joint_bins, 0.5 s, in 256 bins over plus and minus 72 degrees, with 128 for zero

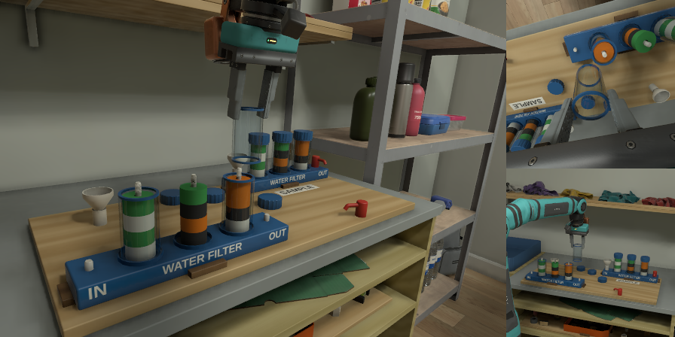R joints 21 -13 106 3 76 -17, 531 -172 226, 20 -2 -98, 9 100 -1, 47. Camera 144 185 267, 70 -67 -25, -68 -73 5

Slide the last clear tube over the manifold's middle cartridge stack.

108 122 133 124 129 148 97
